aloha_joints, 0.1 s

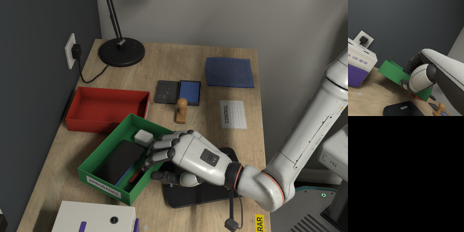R joints 7 31 122 86 -89 4, 638 -296 979, 35 -70 -62, 27 -56 78, 9, tips 22 47 176, 30 80 178, 5 74 177, -18 76 172, -39 82 154. Torso joints 514. Camera 1022 241 1797, -46 -55 -69, -77 64 1
[0.117, 0.538, 2.138, 1.508, -1.547, 0.066, 0.07, 0.022, 0.047, 0.176, 0.030, 0.080, 0.178, 0.005, 0.074, 0.177, -0.018, 0.076, 0.172, -0.039, 0.082, 0.154, 0.514]

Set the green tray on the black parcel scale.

[0.031, 0.500, 2.206, 1.648, -1.622, 0.091, 0.00, 0.023, 0.061, 0.172, 0.029, 0.070, 0.174, 0.006, 0.072, 0.175, -0.018, 0.075, 0.171, -0.039, 0.082, 0.155, 0.514]
